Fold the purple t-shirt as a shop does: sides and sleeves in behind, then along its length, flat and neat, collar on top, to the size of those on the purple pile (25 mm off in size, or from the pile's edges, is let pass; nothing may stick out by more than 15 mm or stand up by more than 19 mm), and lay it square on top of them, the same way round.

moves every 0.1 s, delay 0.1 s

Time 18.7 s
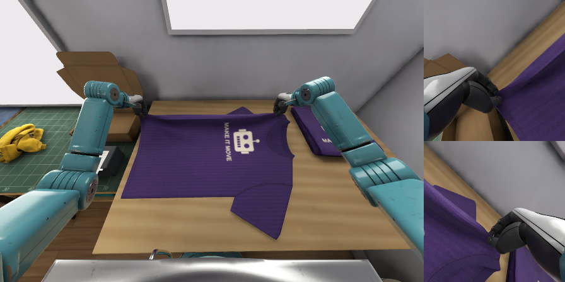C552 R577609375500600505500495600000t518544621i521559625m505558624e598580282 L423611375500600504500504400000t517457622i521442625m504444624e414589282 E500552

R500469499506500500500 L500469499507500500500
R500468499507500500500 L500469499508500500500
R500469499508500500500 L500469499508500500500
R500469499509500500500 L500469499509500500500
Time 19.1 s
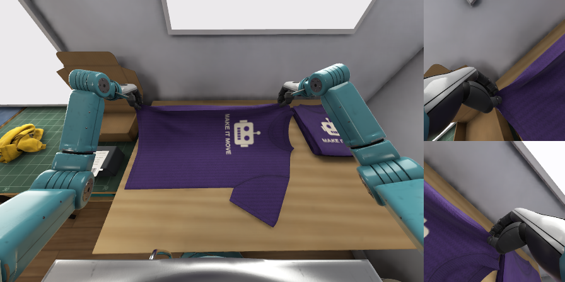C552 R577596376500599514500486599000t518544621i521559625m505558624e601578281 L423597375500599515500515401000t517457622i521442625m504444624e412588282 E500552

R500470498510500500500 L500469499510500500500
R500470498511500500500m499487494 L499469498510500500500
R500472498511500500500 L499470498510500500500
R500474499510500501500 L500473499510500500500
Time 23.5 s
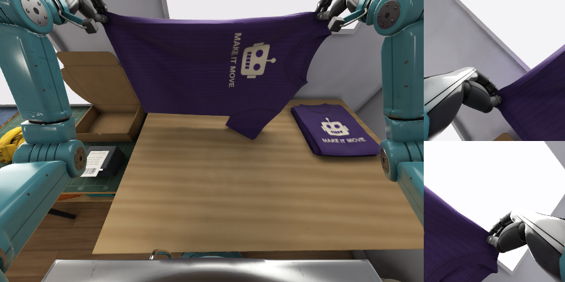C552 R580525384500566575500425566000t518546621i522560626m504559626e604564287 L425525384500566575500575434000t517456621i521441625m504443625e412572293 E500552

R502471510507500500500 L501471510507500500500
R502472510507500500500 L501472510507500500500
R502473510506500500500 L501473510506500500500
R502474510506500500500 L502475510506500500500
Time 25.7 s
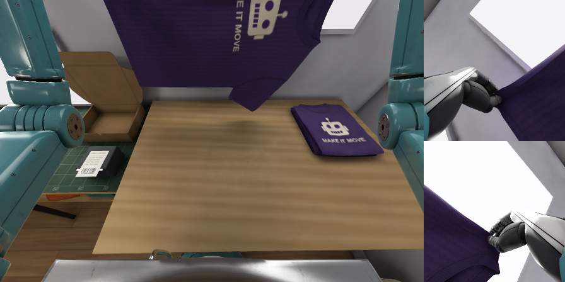C552 R581497396500550587500413550000t518546621i522560626m504559626e596549296 L426498396500550586500586450000t517456621i521441625m504443625e418554302 E500552

hold
hold
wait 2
R500501500 L500500500
Re503497497 Le501499498
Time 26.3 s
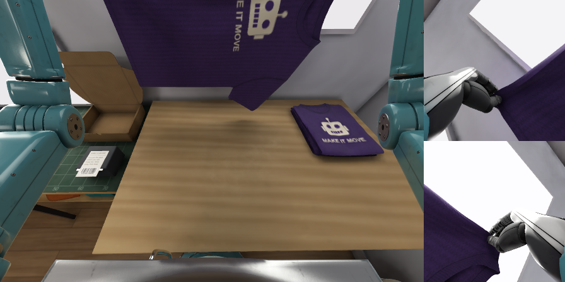C552 R581497396500550587500413550000t518546621i522560626m504559626e596549296 L426498396500550586500586450000t517456621i521441625m504443625e418554302 E500552

Re503496495 L500501500e501498496
Re501495495 Le501497495
R500501499e500496494 Le500497494
Re500495493 Le500495493
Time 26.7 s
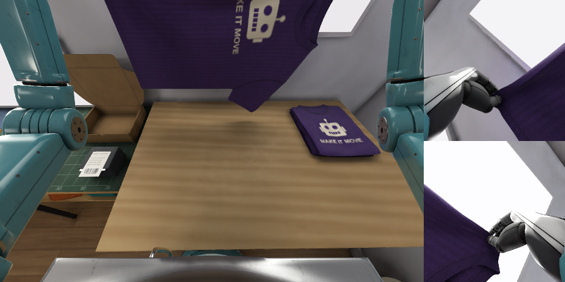C552 R582501397500550587500413550000t518546621i522560626m504559626e597551296 L426501397500550586500586450000t517456621i521441625m504443625e418557302 E500552

Re500493492 Le500494491
Re500492492 L500501500e500493491
R500501500e500491492 Le501493490
Re499491491 Le501492490
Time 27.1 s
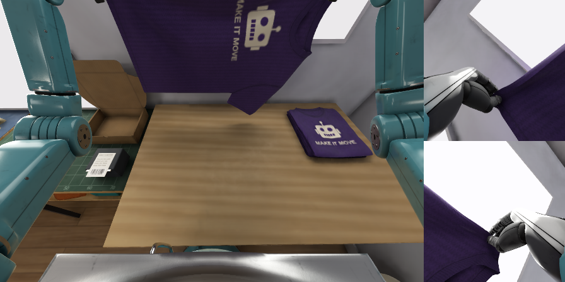C552 R582509400500550587500413550000t518546621i522560626m504559626e597556296 L426509400500550586500586450000t517456621i521441625m504443625e418562302 E500552

Re499490491 Le501491489
Re499490491 Le500491489
Re499490492 Le501491490
Re498490492 Le501490490
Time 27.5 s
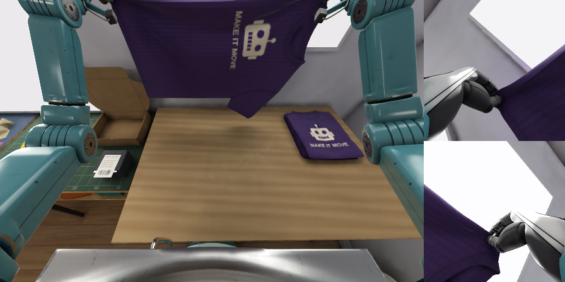C552 R582518403500550587500413550000t518546621i522560626m504559626e597561296 L426519404500550586500586450000t517456621i521441625m504443625e419568301 E500552

R500500500e498489492 Le501489490
Re498488492 L500499499e501489490
Re498489492 Le501489490
R501500500e498490493 Le501490492
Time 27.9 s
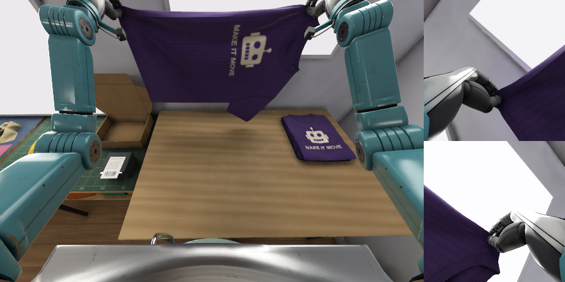C552 R582527406500550587500413550000t518546621i522560626m504559626e596566295 L426528406500550586500586450000t517456621i521441625m504443625e419573299 E500552

Re498491495 L500500500e501491493
R500500500e498493496 Le501493495
Re499493497 Le501494496
R500499500 L499499500
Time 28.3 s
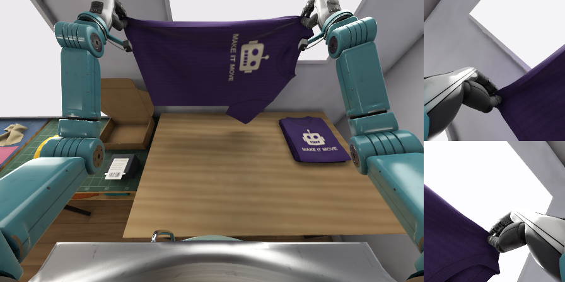C552 R582534408501550587500413550000t518546621i522560626m504559626e595569294 L426534408500550586500586450000t517456621i521441625m504443625e419576298 E500552

Re499496498 Le500496498
hold
L500498499
hold
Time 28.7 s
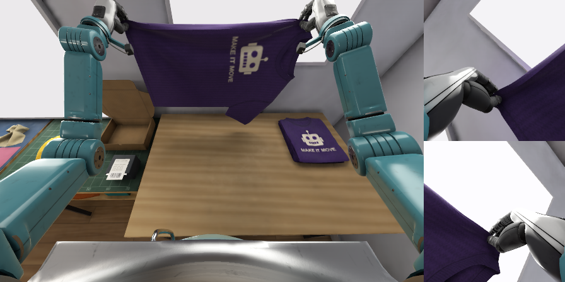C552 R582536409500550587500413550000t518546621i522560626m504559626e595569294 L426536409500550586500586450000t517456621i521441625m504443625e420576297 E500552

hold
L500499500
hold
hold
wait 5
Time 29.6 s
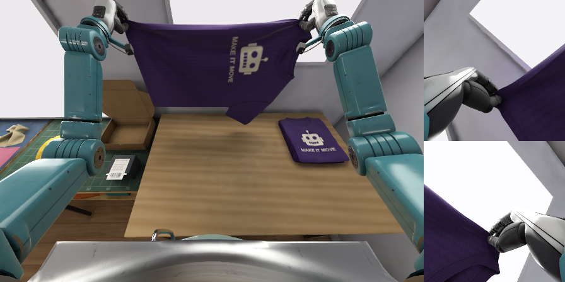C552 R582536409500550587500413550000t518546621i522560626m504559626e595569294 L426536409500550586500586450000t517456621i521441625m504443625e420576297 E500552

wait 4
R500502499 L500502499
R500505498 L500505498
R500511497499499500500 L500511497499500500500
R501516496 L500515496
R501522494498500500500 L500521494499500500500
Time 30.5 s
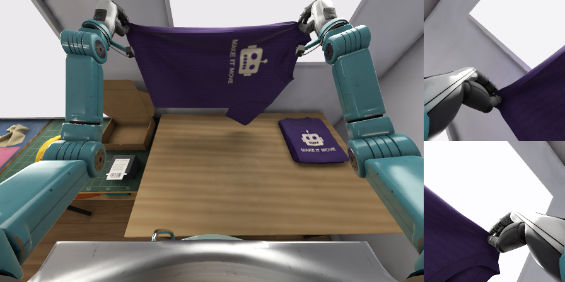C552 R582538408500550586500414550000t518546621i522560626m504559626e596571293 L426538408500551586500586449000t517456621i521441625m504443625e420578296 E500552

R501527492498500500500 L500525492499500500500
R501527490498500500500 L499528490498500500500
R500527489498500500500 L500527489498500500500
R500526488498500500500 L500525488498500500500
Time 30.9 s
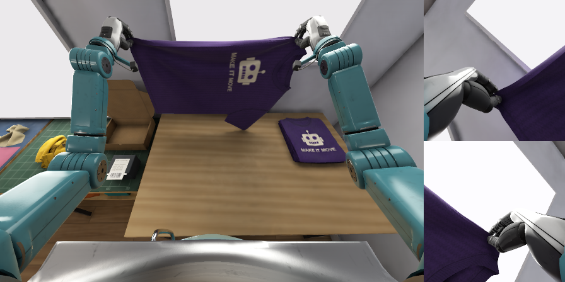C552 R582549405500553585500415553000t518546621i522560626m504559626e597577288 L426549405500553585500585447000t517456621i521441625m504443625e419584291 E500552

R500525488498500500500 L500525487498500500500
R501525487498500500500 L500524486498499500500
R500525486498500500500 L500524485498499500500
R500524484498500500500 L500524484498500500500
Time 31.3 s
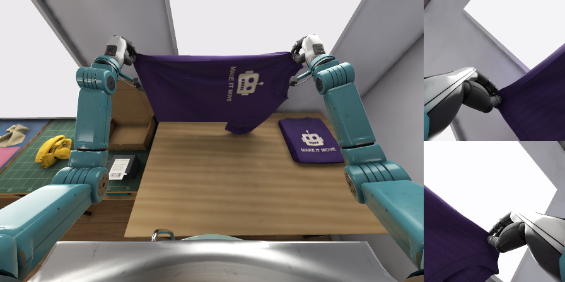C552 R582560399500555583500417555000t518546621i522560626m504559626e598584282 L426559399500555584500584445000t517456621i521441625m504443625e419592285 E500552

R500524484498500500500 L500524484498500500500
R501524483498500500500 L500524483498500500500
R501524482498500500500 L500524482498500500500
R500523481498500500500 L500523481498500500500
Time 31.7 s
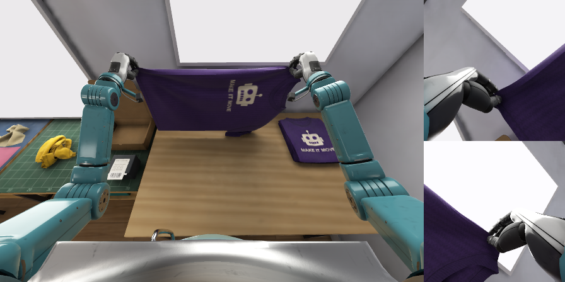C552 R582570393500558582500418558000t518546621i522560626m504559626e598591274 L427570392500557582500582443000t517456621i521441625m504443625e419598277 E500552

R500523481498500500500 L500522480498500500500
R500523480498500500500 L500522480498500500500
R501522479498500500500 L500523479498500500500
R501521478498500500500 L500522478498500500500
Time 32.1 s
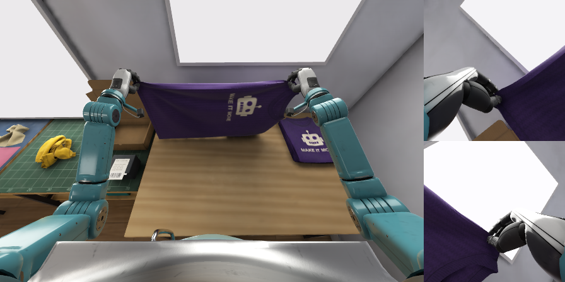C552 R582580384499560580500420560000t518546621i522560626m504559626e599596265 L426579384500559580500580441000t517456621i521441625m504443625e418604267 E500552

R501521477498500500500 L500521477498500500500
R500521476498500500500 L500520476498500500500
R500521475498500500500 L501521475498500500500
R500520474498500500500 L500520474498500500500
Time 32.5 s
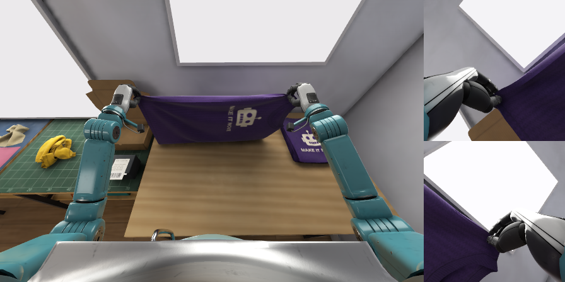C552 R582589374499562578500422562000t518546621i522560626m504559626e599601255 L426589374500562579500579438000t517456621i521441625m504443625e418608256 E500552

R501519473498500500500 L500519473498500500500
R500518472498500500500 L500519473498500500500
R500518471498500500500 L500518472498500500500
R501517471498500500500 L500518471498500500500
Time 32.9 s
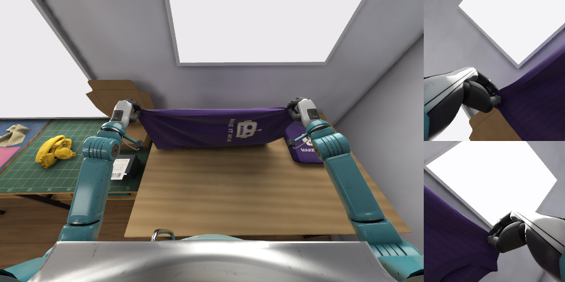C552 R582597363499564577500423564000t518545621i522560626m504559626e599604243 L427597363500564577500577436000t517456621i521441625m504443625e418611243 E500552

R501516471498500500500 L500517471498500500500
R500513475 L501514475498500500500
R500510480499501500500 L500510480
R500507486 L500507486499500500500
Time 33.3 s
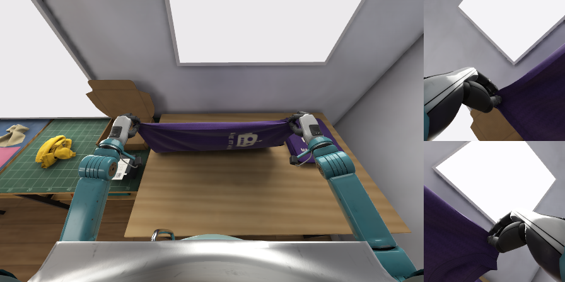C552 R582604351499566575500425566000t518545621i522560626m504559626e598605230 L427604351500566575500575434000t517456621i521441625m504443625e418612230 E500552

R500504491499500500500 L500505492
R500502496 L500502496
hold
hold
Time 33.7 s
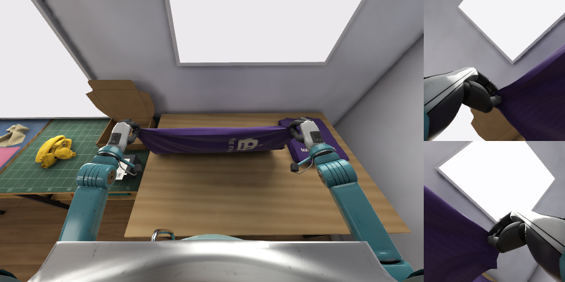C552 R582606347499567574500426567000t518545621i522560626m504559626e597605225 L427606347500567575500575433000t517456621i521441625m504443625e419612226 E500552

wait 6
R501500499 L500500499
R501501497 L500501497
R500502493 L500502494
R500503490 L500502491499500500500
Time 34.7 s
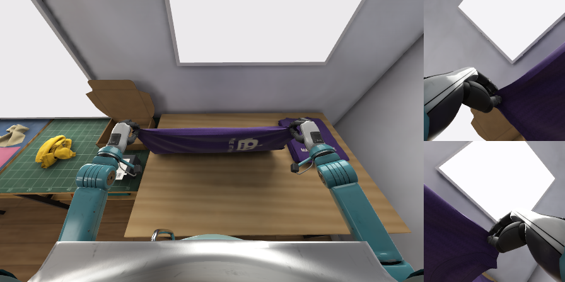C552 R582606346499567574500426567000t518545621i522560626m504559626e597605224 L427606346500567575500575433000t517456621i521441625m504443625e419612225 E500552

R500504487499500500500 L500504487
R500505485 L500505484
R501507481499500500500 L500507481499500500500
R501509478 L500508478
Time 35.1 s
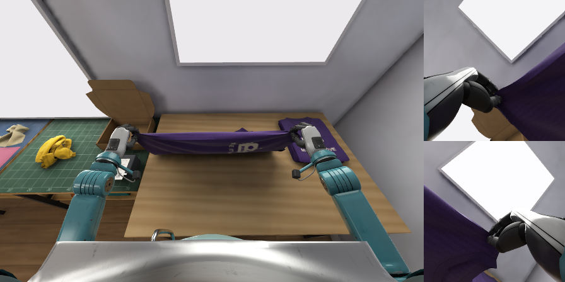C552 R582608341499567574500426567000t518545621i522560626m504559626e597605219 L427608341500567574500574433000t517456621i521441625m504443625e419611219 E500552

R500510477499500500500 L500510476499500500500
R500511476498500500500 L500512476499500500500
R500513476 L500513477498500500500
R501513477499500499500 L500513477
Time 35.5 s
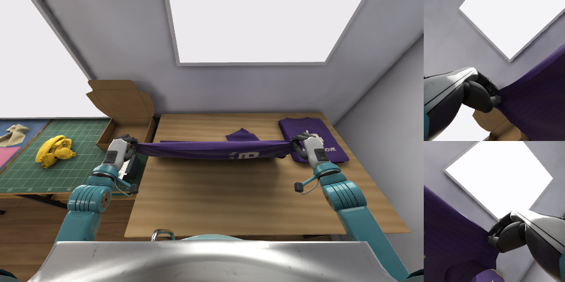C552 R582612331499569572500428569000t518545621i522560626m504559626e595603209 L427612331500568573500573432000t517456621i521441625m504443625e420608209 E500552

R501514477498500499500 L500513477499499500500
R500515477 L500515477499499500500
R500516478499500500500 L500516478498500500500
R501517479499500500500 L500517479
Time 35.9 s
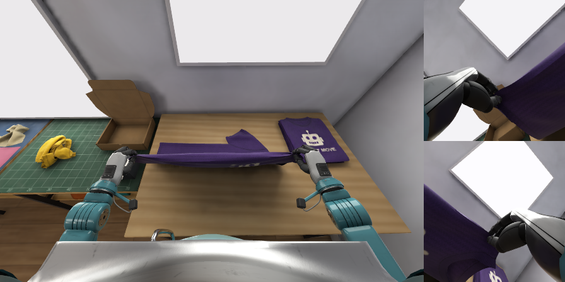C552 R582618322500570571499429570000t518545621i522560626m504559626e591600199 L427618322499570572500572430000t517456621i521441625m504443625e422604199 E500552

R501518479498500500500 L500518479499500500500
R500519479 L501519479498500500500
R500519480 L501520480
R500519480498500500500 L500520480
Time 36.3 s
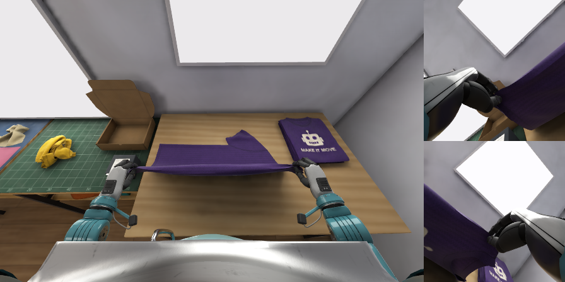C552 R582626312500572570499430572000t518545621i522560626m504559626e587597191 L427626313499572570500570428000t517456621i521441625m504443625e424599191 E500552

R501520481 L500520480498500500500
R501520481498500500500 L500520481
R501521481 L500520481498500500500
R500521481498500500500 L500520481
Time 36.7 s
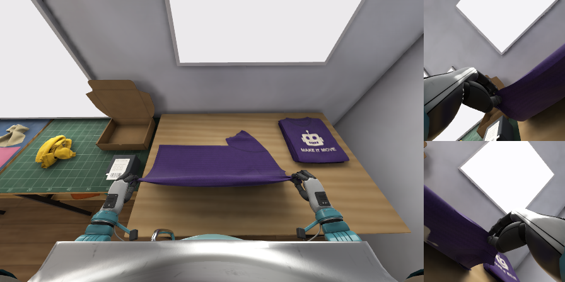C552 R582634304500573568499432573000t518545622i522560626m504559626e583594186 L427634304500573568500568427000t517456621i521441625m504444625e425595185 E500552

R500520482 L500520482498500500500
R500520482498500500500 L500521482
R501521482 L500521483498500500500
R500521483498500500500 L500521483
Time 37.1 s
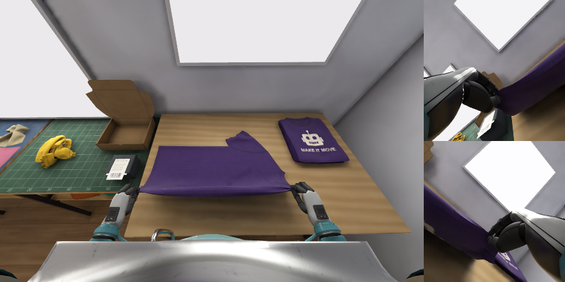C552 R582643296500575567499433575000t518545622i522560626m504559626e579592182 L427643296500574567500567426000t517456621i521441625m504444625e427593182 E500552

R500521483 L500521483498500499500
R500522484498500500500 L500522483498500499500
R501522484498500500500 L500522484498500500500
R501522484498500500500 L500522484498500500500
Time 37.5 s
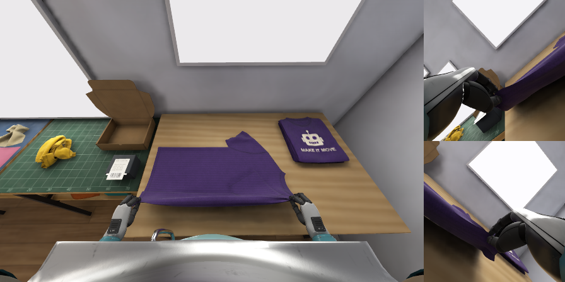C552 R582652289500576565499435576000t518545622i522560626m504559626e576592181 L427652289500576565500565424000t517456621i521441625m504444625e427592181 E500552

R500521485 L500522485498500500500
R500520487498500500500e492503502 L500521486498500500500
R500518489e494503502 L500518489498500500500
R500516490498500500500e497503502 L500515491
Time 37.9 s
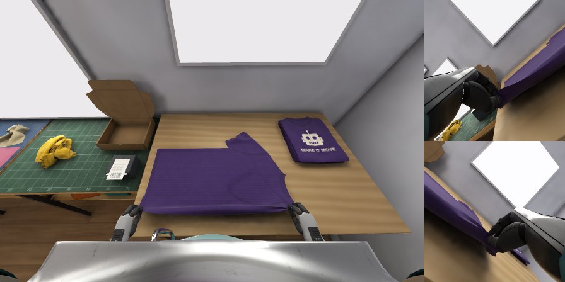C552 R582661283500578563499437578000t518545622i522560626m504558626e574593181 L427661283500577563500563423000t517456621i521441625m504444625e428592181 E500552

R500513492 L500512492499500500500
R500509494 L500510494
R501506496 L500507496499500500500
R501504498499500500500 L500504497
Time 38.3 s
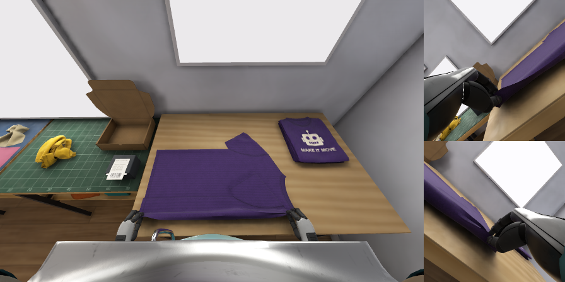C552 R582667279500579562499438579000t518545622i522560626m504558626e572594182 L427667279500578562500562422000t517456621i521441625m504444625e429593182 E500552

hold
R500501499
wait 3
R500499499 Lt503470483
Rt501521489i498478491m500489495 L500499499499500500500t502478489i499521491m500509496
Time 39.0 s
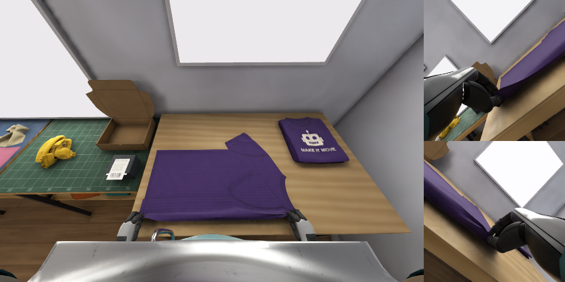C552 R583668279500579561499439579000t518545622i522560626m504558626e573594182 L427668279500579562500562421000t517456621i521441625m504444625e429593182 E500552

R500499498t498503499i499490497m500496498 L500499498t499496499i500509497m500502499
R500499498499500500500t497490502i500499499m500501499 L500499498t498509503i499500500m500497501
R500498498t497485503i500503500m500505500 L500499498t497513503i498495500m500494500
R500498499t497489502i500502500m500502500 L500499498499500500500t497511502i499497500m500496500
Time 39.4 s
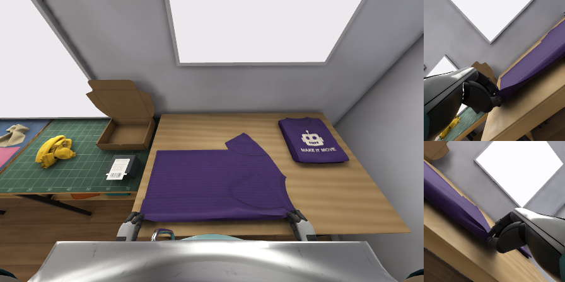C552 R582667278500579561499439579002t517542623i521559625m504558625e573594182 L427667278500579561500561421001t517459623i522442625m504443625e429593181 E500552

R500498499t499489501i500507500m500506500 L500499499t499510500i500493500m500493500
R500499499499500500500t500498500i500502500m500502500 L500498499499500500500t500502500i500498500m500498500
R500499498t501495500i500507500m500507500 L500498499t500505500i500494500m500494500
R500499498t501499500i500502500m500502500 L500498498t500502500i500497500m500498500
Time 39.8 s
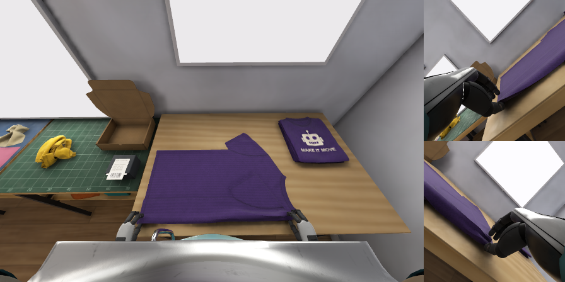C552 R582667277500580560499440580020t515529624i521564625m504564625e573593181 L427667277500580560500560420020t515471624i521436625m504436625e429592181 E500552

R500499498499500500500t500493500i500507500m500507500 L500499498499500500500t500507500i500493500m500493500
R500499499t500498500i500501500m500501500 L500499498t500502500i500498500m500498500
R500498499t500493500i500506500m500506500 L500499498t500506500i500494500m500494500
R500498498t500498500i500502500m500502500 L500498498499500500500t500502500i500498500m500498500
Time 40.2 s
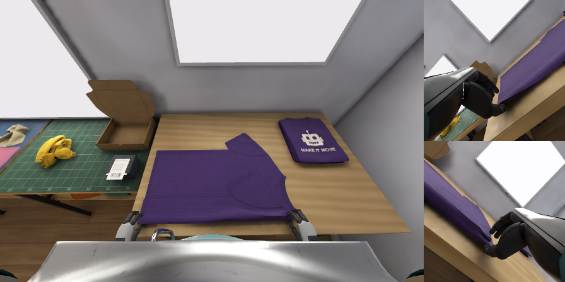C552 R582666276500581559499441581030t515525624i521569625m504569625e573592180 L427666277500581559500559419030t515475624i521431625m504430625e428591180 E500552

R500495497499500500500t500494500i500506500m500506500 L500495498t500506500i500495500m500495500
R500493497498500500500t500498500i500502500m500501500 L500492498498500500500t500502500i500498500m500498500
R500491497497500500500t500496500i500504500m500504500 L500491497498500500500t500504500i500496500m500496500
R500491497497500500500t500498500i500501500m500502500 L500491497498500500500i500498500m500498500
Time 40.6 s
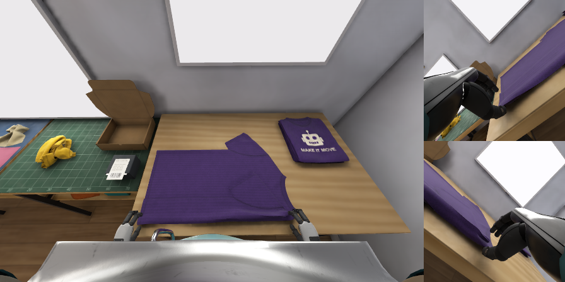C552 R582664275500582558499442582039t515520624i521574625m504574625e574590178 L427665276500582558500558418039t515480624i521426625m504426625e428589178 E500552

R500488498498500500500t500497500i500503500m500503500 L500489498498500500500t501503500i500497500m500497500
R500486500498500500500 L500486499497500500500
R500485501498500500500t500498500i500502500m500502500 L500485500t500502500i500498500
R500485501498500500500t500498500i500502500m500502500 L500485501498500500500t500503500i500498500m500498500
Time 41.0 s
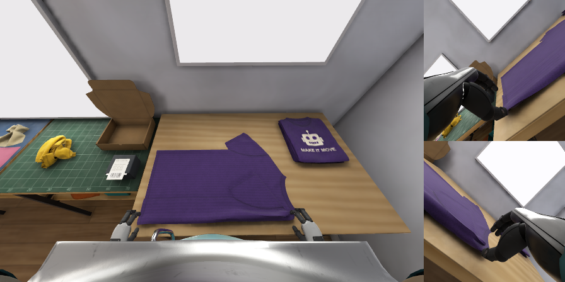C552 R582660275500584555499445584044t515517624i521577625m504577625e576586175 L427660275500584555500555416044t515482624i521423625m504423625e428585175 E500552

R500482504498500500500t500498500i500502500m500502500 L500482505498500500500i500498500
R500478509498500500500t500498500 L500478509497500500500t500502500i500498500m500498500
R500476512497500500500t500497500i500502500m500502500 L500476512t500502500i500498500m500498500
R500478511 L500478511498500500500
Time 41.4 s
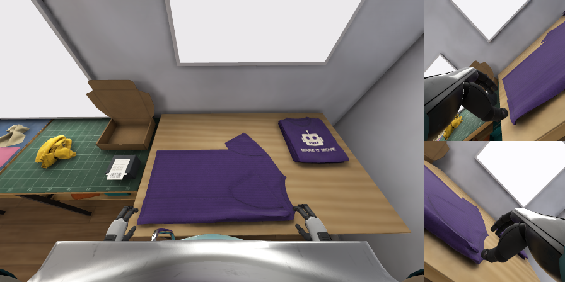C552 R582652276500586552499448586048t515515624i521579625m504579625e579582173 L427652276500586552500552414049t515485624i521421625m504421625e426582173 E500552

R500486507499500500500 L500486507
hold
hold
L500500500
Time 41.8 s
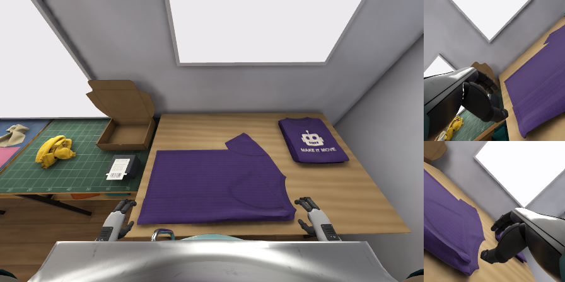C552 R583646279500587550499450587052t515513624i521580625m504580625e583580173 L427646279500587550500550413052t515486624i521420625m504420625e425581173 E500552

hold
R499500500499500500500
R499501500497500500500t501501500
R499502501495500500500
R499503501493500500500m500499500
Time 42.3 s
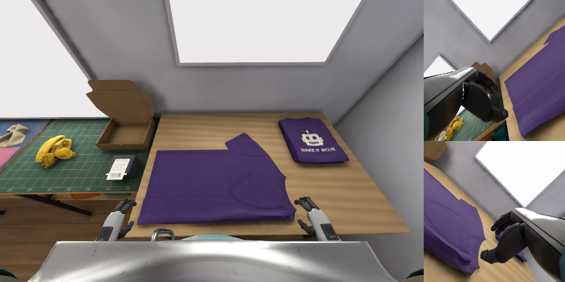C552 R582646279500588548499452588052t515513624i521580625m504580625e583580173 L427646279500587550500550413052t515486624i521420625m504420625e425581173 E500552

R498504502491500500500
R497506502489500500500t500501500i500499500
R497508503487500500500
R497510503486500500500
